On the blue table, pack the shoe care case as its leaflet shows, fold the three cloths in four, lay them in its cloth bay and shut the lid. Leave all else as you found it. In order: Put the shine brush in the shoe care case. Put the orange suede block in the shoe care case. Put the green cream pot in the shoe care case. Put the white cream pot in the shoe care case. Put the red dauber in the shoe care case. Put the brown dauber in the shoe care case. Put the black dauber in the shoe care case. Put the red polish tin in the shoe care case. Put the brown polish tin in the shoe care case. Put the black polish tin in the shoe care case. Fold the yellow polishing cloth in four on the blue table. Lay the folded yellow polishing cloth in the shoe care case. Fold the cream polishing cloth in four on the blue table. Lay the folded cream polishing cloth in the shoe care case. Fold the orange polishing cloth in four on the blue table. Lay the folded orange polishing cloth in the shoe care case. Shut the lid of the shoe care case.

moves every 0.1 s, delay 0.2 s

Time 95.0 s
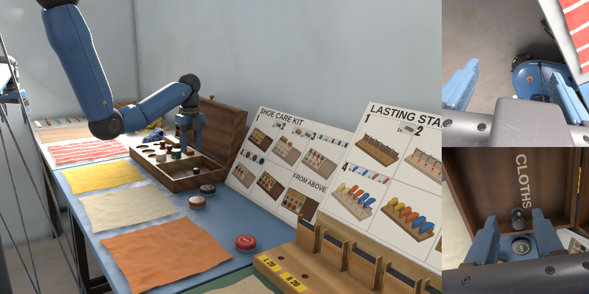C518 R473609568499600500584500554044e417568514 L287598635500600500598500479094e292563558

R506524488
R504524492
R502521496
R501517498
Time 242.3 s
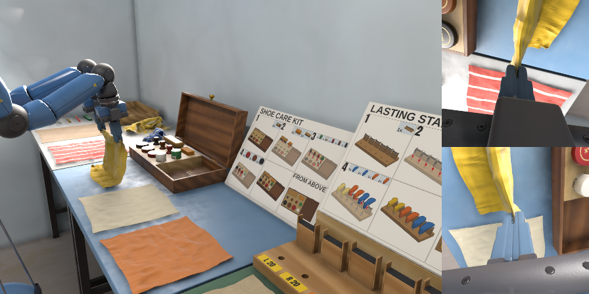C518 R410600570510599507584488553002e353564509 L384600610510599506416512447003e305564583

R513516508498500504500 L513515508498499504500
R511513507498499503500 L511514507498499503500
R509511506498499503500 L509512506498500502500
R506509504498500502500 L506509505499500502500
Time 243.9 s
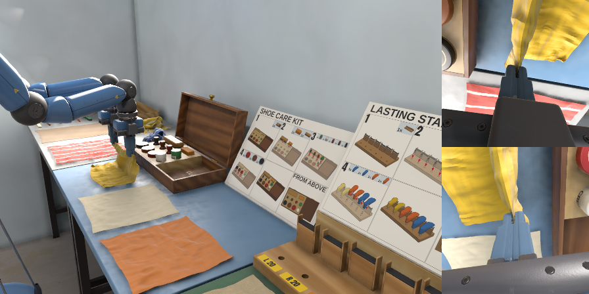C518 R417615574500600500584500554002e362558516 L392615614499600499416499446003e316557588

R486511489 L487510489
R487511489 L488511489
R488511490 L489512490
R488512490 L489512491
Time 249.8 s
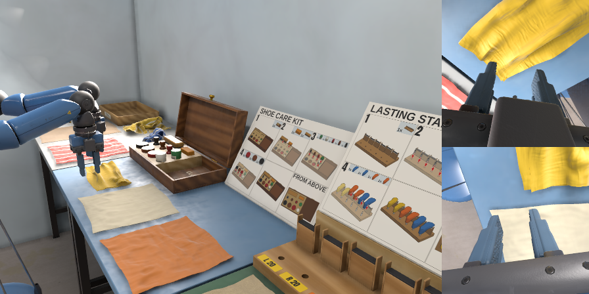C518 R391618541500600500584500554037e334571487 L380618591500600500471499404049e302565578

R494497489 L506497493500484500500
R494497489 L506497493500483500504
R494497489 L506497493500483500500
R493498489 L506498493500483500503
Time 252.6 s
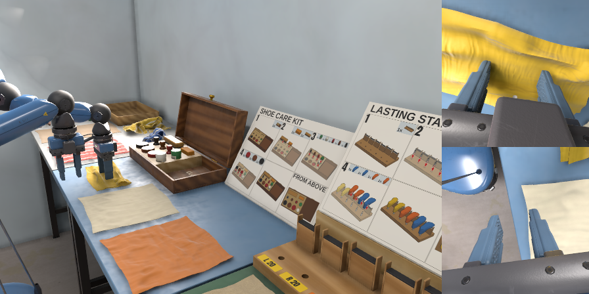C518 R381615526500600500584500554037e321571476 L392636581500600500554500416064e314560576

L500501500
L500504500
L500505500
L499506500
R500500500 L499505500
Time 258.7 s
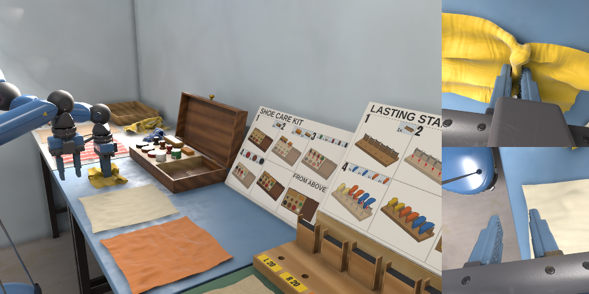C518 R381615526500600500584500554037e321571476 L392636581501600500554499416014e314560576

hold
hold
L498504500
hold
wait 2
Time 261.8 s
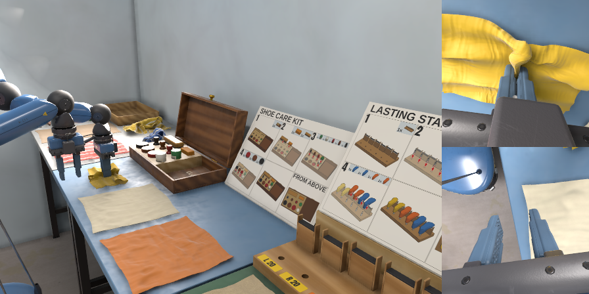C518 R381615526500600500584500554037e321571476 L392636581500600500554500416005e314560576

hold
L498504500
hold
hold
hold
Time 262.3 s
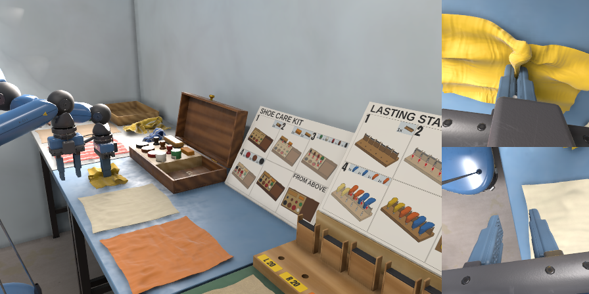C518 R381615526500600500584500554037e321571476 L392636581500600500554500416005e314560576

hold
hold
hold
L498505500
hold
L498504500
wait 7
L498505500
hold
L498504500
hold
hold
hold
hold
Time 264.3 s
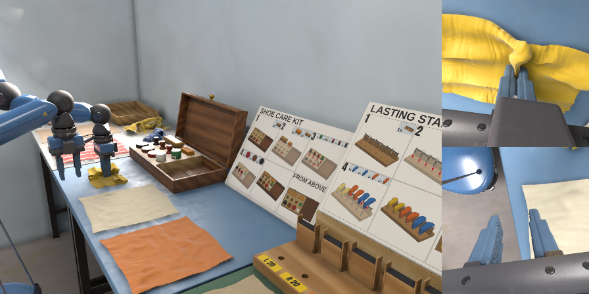C518 R381615526500600500584500554037e321571476 L392636581500600500554500416005e314560576

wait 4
L498500500
L498495499
L499489500500500500495
L500485500
L500484500
L499484500
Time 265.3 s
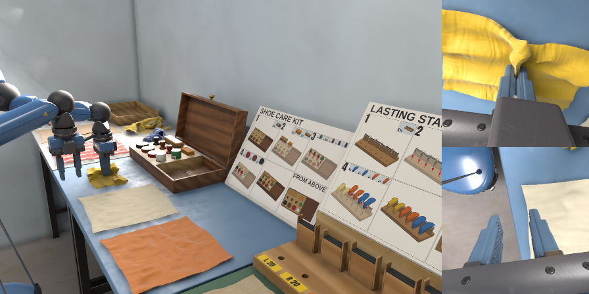C518 R381615526500600500584500554037e321571476 L392634581500600500554500416005e313561576

L499487500
L500489500
L500491500
L500492500
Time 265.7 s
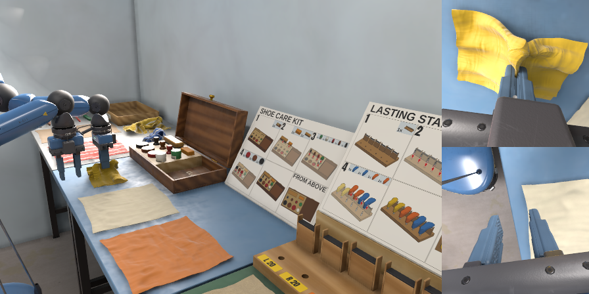C518 R381615526500600500584500554037e321571476 L391627581500600500554500416004e312561576

hold
hold
hold
hold
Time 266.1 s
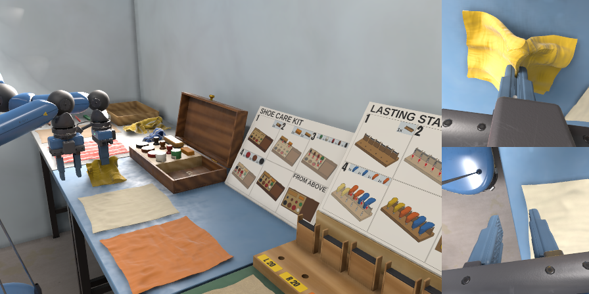C518 R381615526500600500584500554037e321571476 L391624581500600500554500416004e312561576

L500492500500501500500
L500484500
L500478500500502501500
L500475500500502501500
L501474500500504500500
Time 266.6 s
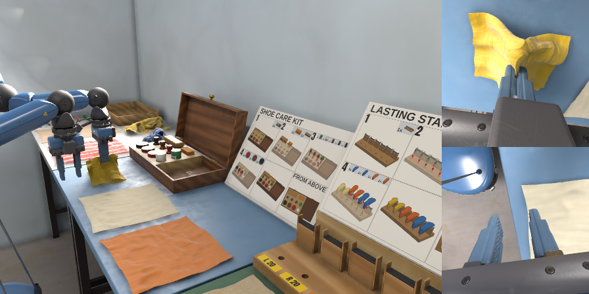C518 R381615526500600500584500554037e321571476 L391621581500600500553500415004e311561576

L501475501500507500500
L503476502500511500500
L504478503500514500500
L505482503500514501500
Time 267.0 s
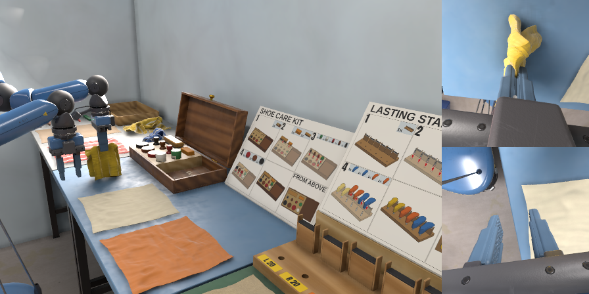C518 R381615526500600500584500554037e321571476 L392610581500600500547500412004e313561576

L506485503500512500500
L505489503500510500500
L504491503500508500500
L502495501
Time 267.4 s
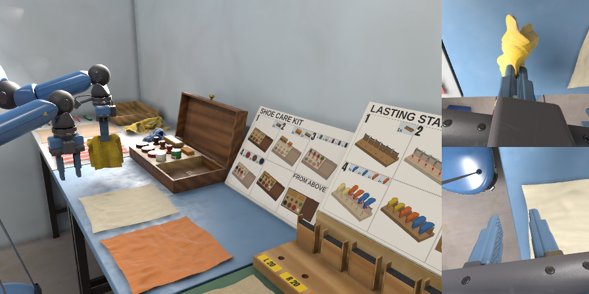C518 R381615526500600500584500554037e321571476 L394602583500600500529500404004e316559576

L500498500500502500500
hold
hold
hold
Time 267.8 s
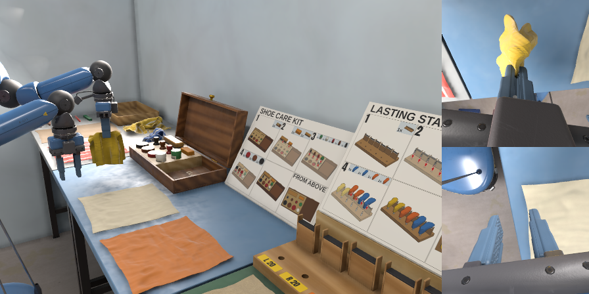C518 R381615526500600500584500554037e321571476 L395599583500600500522500402004e317558577

B501497500
B502489499
B503479499
B505468499
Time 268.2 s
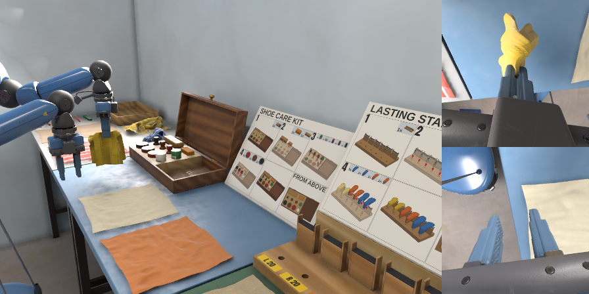C518 R381615526500600500584500554037e322571476 L395599583500600500521500402004e318558576

B507458499
B508451498
B509446498
B510442498
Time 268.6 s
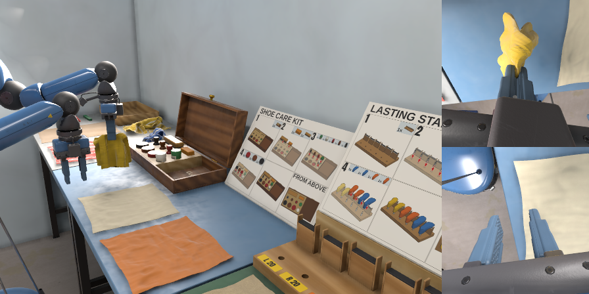C518 R390615516500600499585500553037e330571466 L404599574500600499521499402004e327558567

B510440498
L500500500 B510441498
B510443498
B509446499
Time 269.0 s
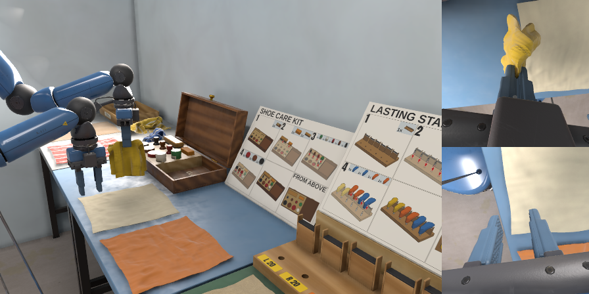C518 R408615497500600500585500553037e348571446 L422599554500600500520500402004e345558547

B508452499
B507460499
B505468498
B503478499
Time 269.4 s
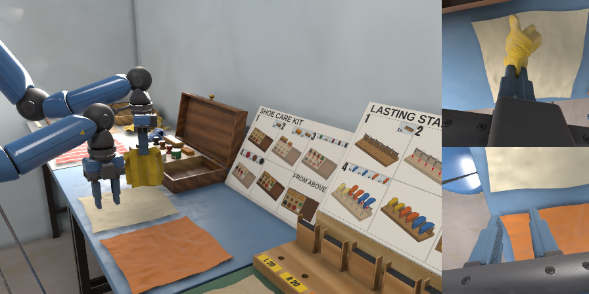C518 R425615478500600500585500552037e364571428 L439599534499600500520500402004e361558529

B502489500
hold
R498499502
hold
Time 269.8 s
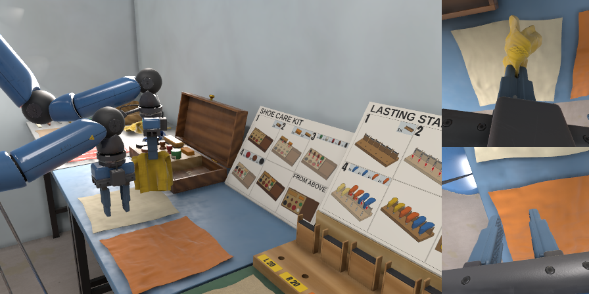C518 R432615469500600500585500552037e371571420 L446599526499600500520500402004e368558521

hold
hold
hold
hold
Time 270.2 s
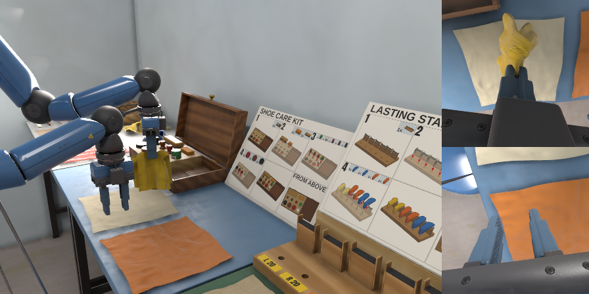C518 R431615470500600499585500552037e370571421 L445599528500600500520500402004e368558522

hold
hold
hold
hold
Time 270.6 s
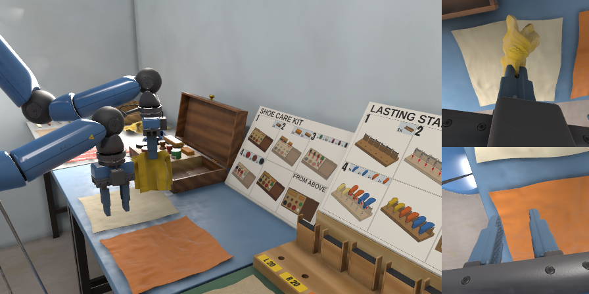C518 R431615470500600500585500552037e371571420 L446599527499600500520500402004e368558521

L500497504502504499500
L499494508503509497500
L499493512504512496500
L499492515505513495500
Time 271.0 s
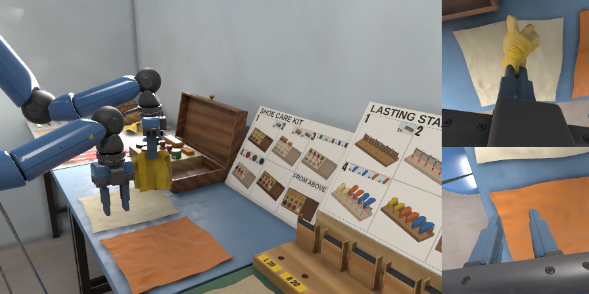C518 R431615470500600500585500552037e371571420 L446599528500600501517501402004e368558522

L501492517506514495500
L502493517506515495500
L503493517506516495500
L504494517506515495500
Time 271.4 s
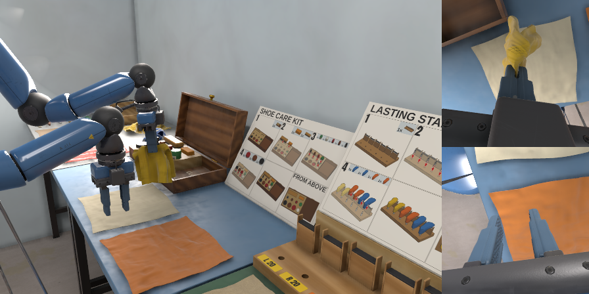C518 R431615470500600500585500552037e371571420 L446596534508599507498507400004e365560522

L505496517506515495500
L504498517506515496500
L505499518507515496500
L506499519508514497500
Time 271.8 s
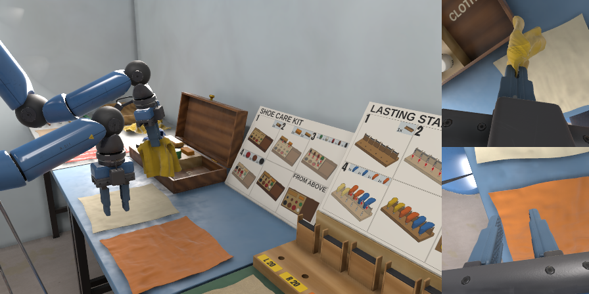C518 R431615470500600500585500552037e371571420 L448593541518598513476517404004e362561524

L508499520508514497500
L509499520508514497500
L510499521509514497500
L511499521509515498500
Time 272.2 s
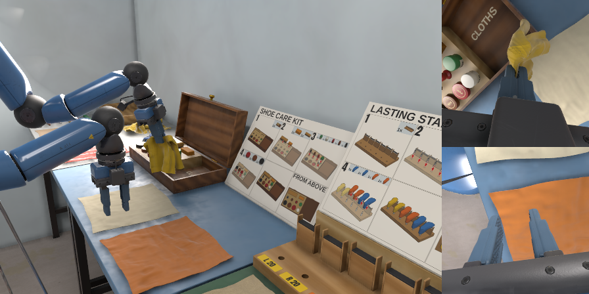C518 R431615470500600500585500552037e371571420 L450593550526595518457529415004e360562525

L513499520508515498500
L516499520508514497500
L521499521508513497500
L524501523508511497500
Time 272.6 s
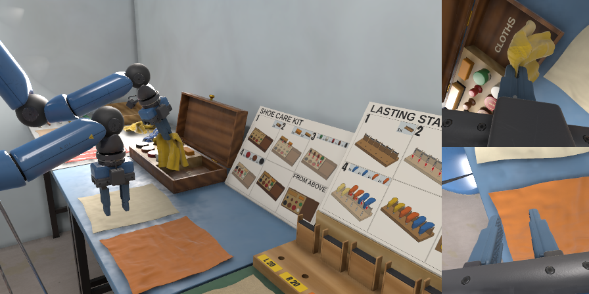C518 R431615470500600500585500552037e371571420 L455593559534591523440540431004e361562527

L527504523507508497500
L529507523506506497500
L529510522506506497500
L527513520506506497500
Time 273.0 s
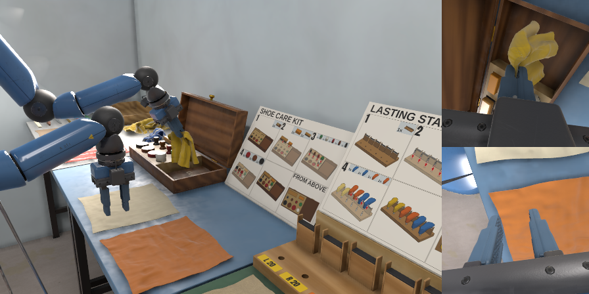C518 R431615470500600500585500552037e371571420 L466594569542587527432550447004e366558531

L521516515504504497500
L514517510502502498500
L509517505
L506515503
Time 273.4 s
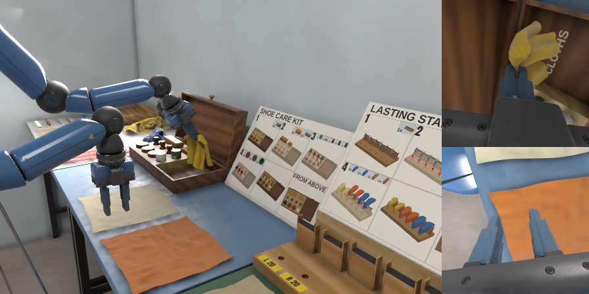C518 R431615470500600500585500552037e371571420 L478599577548583530430556456004e373553535

L502509501
hold
hold
hold
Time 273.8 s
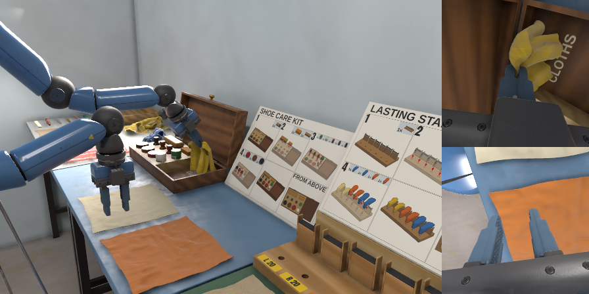C518 R431615470500600500585500552037e371571420 L480606579548582530430557457004e376550536

hold
L500500500501500500500
hold
L499500499
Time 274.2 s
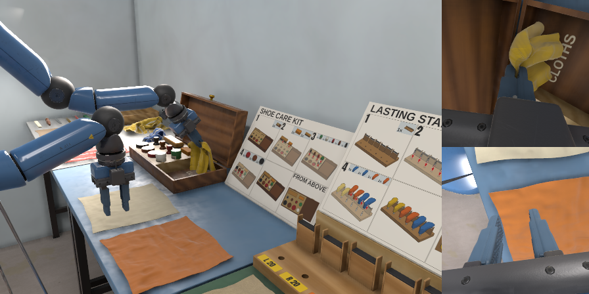C518 R431615470500600500585500552037e371571420 L480606579548582530430557457004e376550536

L495502497
L491504494
L488507492
L487508492
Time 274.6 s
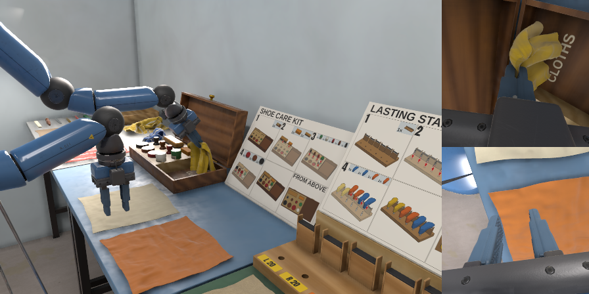C518 R431615470500600500585500552037e371571420 L479606579548582531430557457004e375551536

L487509492
L487510491
L487511491
L488512493
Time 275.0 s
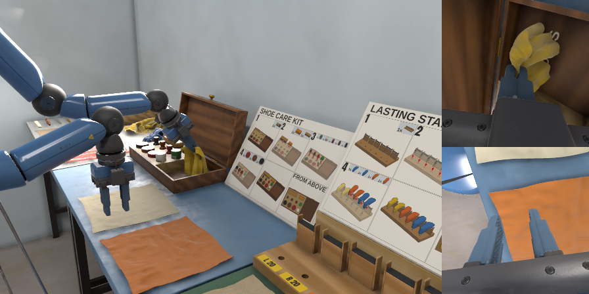C518 R431615470500600500585500552037e371571420 L474610575548582531430557457004e370556533

L490514494
L491515494
L492516494
L492516495
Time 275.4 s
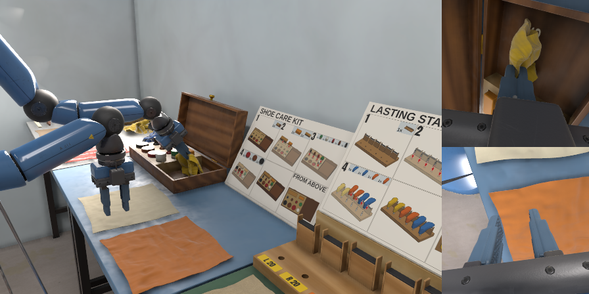C518 R431615470500600500585500552037e371571420 L469615572548582531430557457004e364560531

L494515496
L494515497
L495514497
L496511498
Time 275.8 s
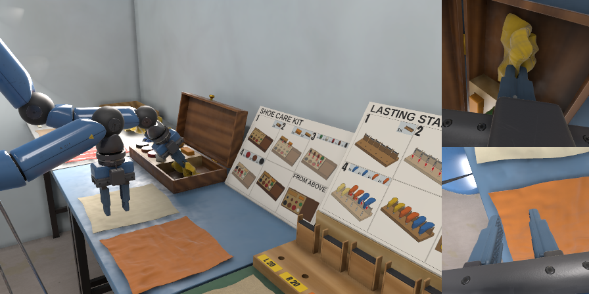C518 R431615470500600500585500552037e371571420 L466622570548582531430557457004e361561530

L498509498
L499507499
hold
L499500500
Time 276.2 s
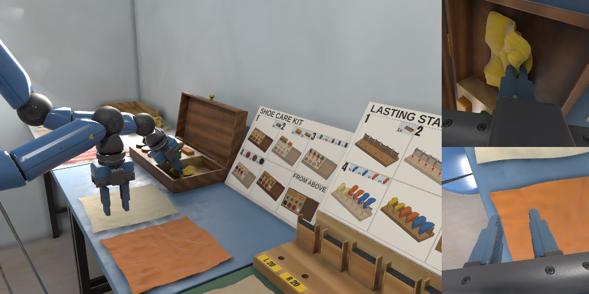C518 R431615470500600500585500552037e371571420 L464628569548582531430557457004e361562529

hold
hold
L500499500500500500514
hold
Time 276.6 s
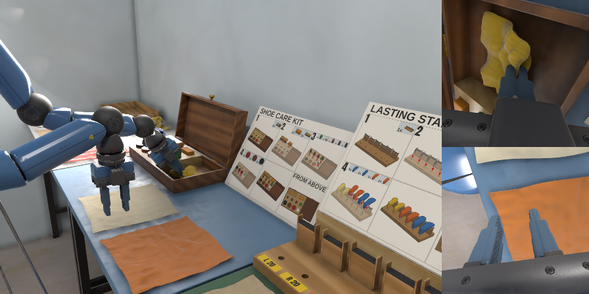C518 R431615470500600500585500552037e371571420 L464628568548582531430557457004e360562529

hold
hold
L500500500
hold
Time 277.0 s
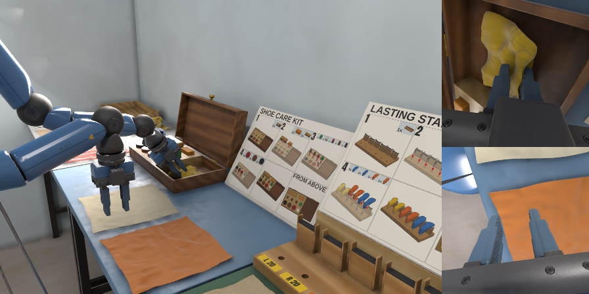C518 R431615470500600500585500552037e371571420 L464628568548582531430557457018e360562529

hold
L495496497
L490492494500500500505
L488487492499500501500
L488483492498500502510
L491480494497500504500
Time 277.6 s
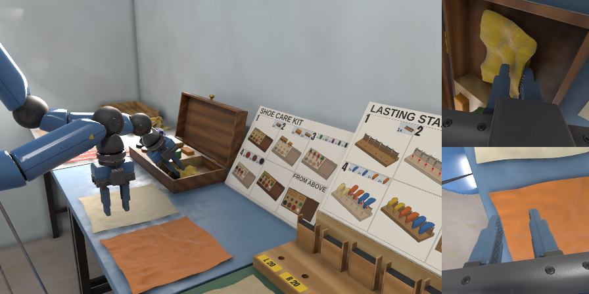C518 R431615470500600500585500552037e371571420 L461626567548582531430557457019e358563528

L495478497497501506505
L497477499496501508500
L498478500495500508503
L499481501496500507500
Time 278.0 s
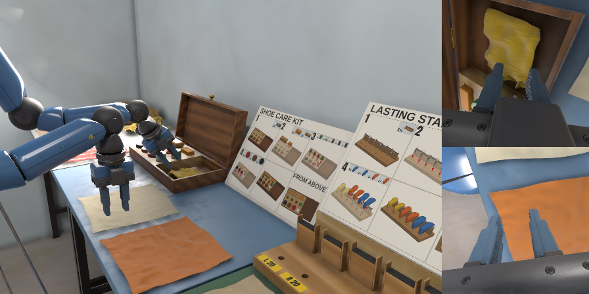C518 R431615470500600500585500552037e371571420 L457617565542587527426550456033e355564527

L498484501497501506500
L498486501497501504500
L499489501498500503500
L500494500499500502500
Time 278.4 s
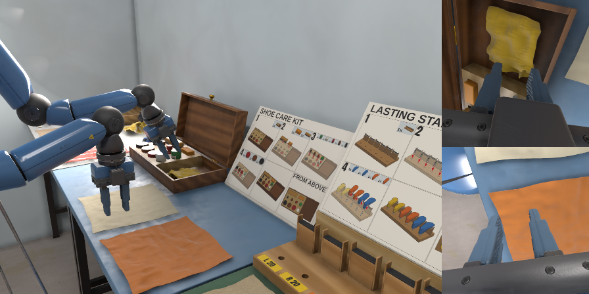C518 R431615470500600500585500552037e371571420 L457609565534592521421540454036e360562530

L500499500500500501503
hold
hold
hold
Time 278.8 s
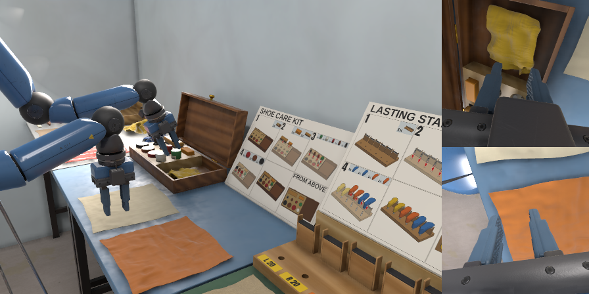C518 R431615470500600500585500552037e371571420 L456607565531593520420537453036e362561530

hold
hold
hold
R501500506500500500503 L488501493498500503500
R502501514500501500500 L474503486496501506500
